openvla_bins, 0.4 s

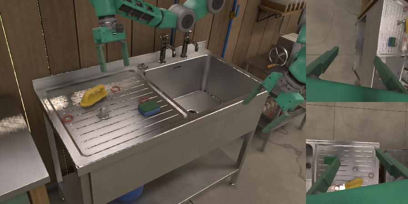R -139 -135 1004, 14 96 25, -63 28 -72, 104. L 333 42 879, -45 65 61, -37 -76 54, 104. Base. Camera 800, 6 -82 -57

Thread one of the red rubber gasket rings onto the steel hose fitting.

105 142 143 140 167 151 255 128 128 128 128 128 128 255 128 128 128
